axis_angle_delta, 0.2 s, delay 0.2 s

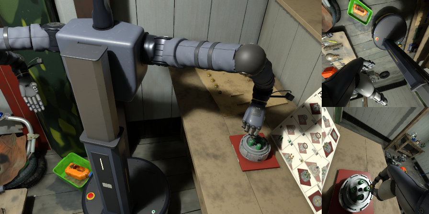R 29 -605 919, 1 0 -100, -99 15 -1, 1, tips 15 34 124, 16 56 125, 7 45 62, -10 42 56, -22 42 51. L 11 377 912, -63 -77 -9, -1 -11 99, 96, tips 15 12 123, 21 -106 124, 4 -106 125, -13 -107 122, -28 -104 102. Base. Camera -802 -437 1798, 70 19 -69, 25 -97 -1

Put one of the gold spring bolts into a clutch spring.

right position: 0.1 0.0 -0.6; rotation: 0.49 0.87 -0.04 0.7; gripper: 0.0; thumb: 0.1 1.0 -0.3; index: 0.1 -1.0 -0.3; middle: 0.0 0.0 0.0; ring: -0.1 0.1 -0.1; little: 0.1 -0.1 0.1
left position: 0.0 0.0 0.0
base: 0.0 0.0 0.0
